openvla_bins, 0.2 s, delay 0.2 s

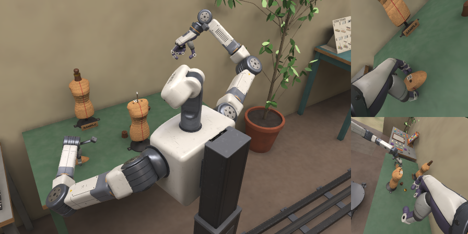R 40 -288 1468, 1 88 47, -99 7 -11, 34, tips 15 12 111, 15 81 112, 6 43 74, -10 40 66, -22 39 59. L -505 218 1543, -1 81 59, 42 54 -73, 60, tips 15 -10 124, 24 -84 126, 6 -84 125, -10 -40 67, -21 -39 60. Base. Camera 1889, 1 -81 -59

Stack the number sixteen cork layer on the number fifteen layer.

128 128 128 128 128 128 91 128 128 128 128 128 128 128 128 128 128 128 128 128 128 128 128 128 128 128 128 128 118 128 120 128 128 136 128 128 136 128 128 128 128 128 128 128 128 128 128
